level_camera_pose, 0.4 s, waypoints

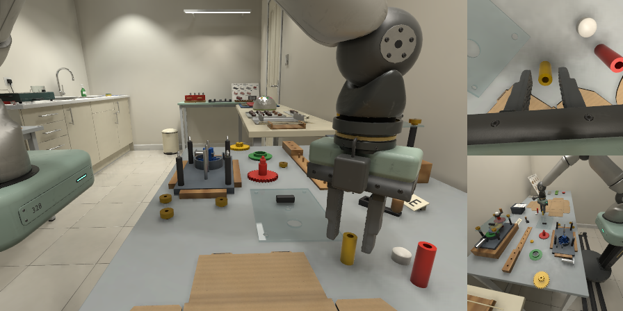R 150 189 275, 0 100 0, 75 0 -67, 32. Base. Camera 1029, 0 28 96, 100 1 0
R537547319500600500575500433032 B500500500

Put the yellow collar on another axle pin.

R537548319500600500575500433000
